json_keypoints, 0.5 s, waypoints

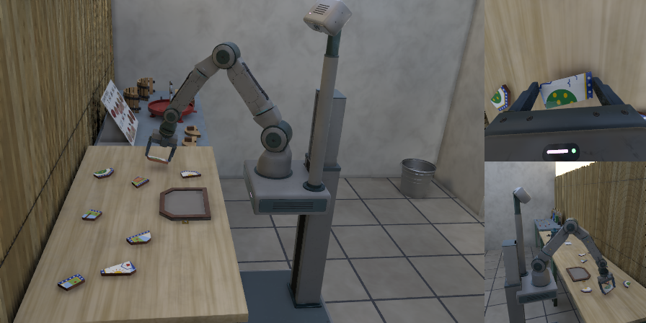R 549 -202 57, 29 -14 -95, -96 -6 -28, 95. Base. Camera 467 1766 895, -14 -91 -40, -99 12 6
{"arm": {"points": [514.4, -185.0, 170.9, 603.6, -199.0, 73.2, 493.7, -205.8, 41.2]}, "base": [0.0, 0.0, 0.000]}

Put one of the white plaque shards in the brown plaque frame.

{"arm": {"points": [495.1, -102.4, 184.8, 567.6, -145.7, 85.5, 498.9, -75.8, 57.3]}}
